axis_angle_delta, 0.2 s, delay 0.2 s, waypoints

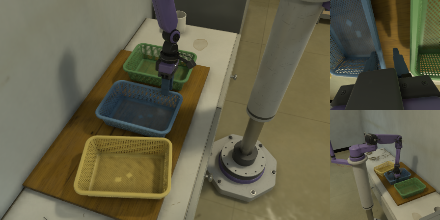R 335 -189 90, 16 16 -97, -69 -69 -23, 36. Camera 680 499 833, -29 -60 -75, -89 45 -1

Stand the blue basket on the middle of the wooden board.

position: 2.4 -2.9 4.3; rotation: 0.01 -0.84 0.54 0.4
